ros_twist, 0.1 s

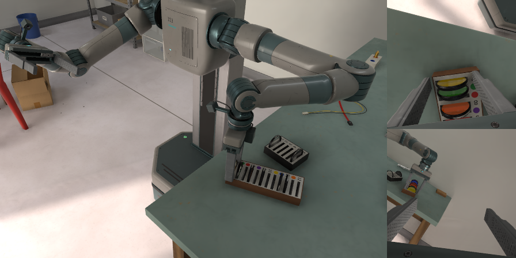R 656 11 281, -13 99 -7, 91 14 40, 128. L 401 511 41, 0 0 -100, -93 -37 0, 78. Camera 949 868 691, -57 -55 -62, -70 72 1

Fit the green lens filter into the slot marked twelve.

right_twist: {linear: {x: 0.000, y: 0.000, z: 0.000}, angular: {x: 0.00, y: 0.00, z: 0.00}}
right_gripper: {position: 0.128}
left_twist: {linear: {x: -0.011, y: 0.018, z: 0.057}, angular: {x: 0.00, y: 0.00, z: 0.00}}
left_gripper: {position: 0.078}
